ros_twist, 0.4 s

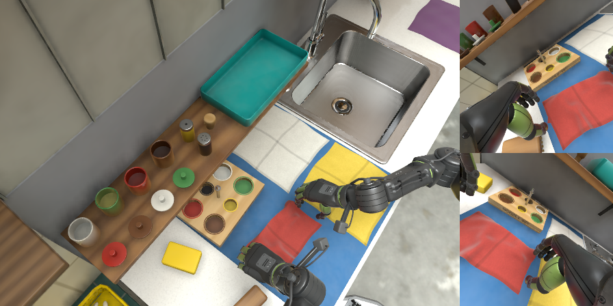R 500 -122 65, 0 10 -99, 100 -1 0, 47, tips 15 16 124, 21 77 125, 4 78 126, -13 78 121, -28 80 109. L 519 89 102, 0 -9 -100, -100 1 0, 47, tips 15 -16 124, 21 -77 125, 4 -77 126, -13 -78 121, -28 -80 109. Base. Camera 471 293 1038, 29 -38 -88, -79 -61 0

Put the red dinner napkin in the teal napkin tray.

right_twist: {linear: {x: 0.015, y: 0.002, z: -0.004}, angular: {x: 0.01, y: -0.05, z: 0.00}}
right_gripper: {position: 0.045}
right_thumb: {thumb_x: 0.000, thumb_y: 0.003, thumb_z: 0.000}
right_index: {index_x: 0.000, index_y: 0.000, index_z: 0.000}
right_middle: {middle_x: 0.000, middle_y: -0.003, middle_z: 0.000}
right_ring: {ring_x: 0.000, ring_y: 0.000, ring_z: 0.000}
right_little: {little_x: 0.002, little_y: -0.003, little_z: 0.000}
left_twist: {linear: {x: 0.010, y: -0.005, z: -0.010}, angular: {x: -0.01, y: -0.06, z: 0.00}}
left_gripper: {position: 0.044}
left_thumb: {thumb_x: 0.000, thumb_y: -0.006, thumb_z: 0.000}
left_index: {index_x: 0.000, index_y: 0.000, index_z: 0.000}
left_middle: {middle_x: 0.000, middle_y: 0.000, middle_z: 0.000}
left_ring: {ring_x: 0.000, ring_y: 0.005, ring_z: 0.000}
left_little: {little_x: 0.000, little_y: 0.000, little_z: 0.000}
cmd_vel: {linear: {x: 0.000, y: 0.000}, angular: {z: 0.000}}
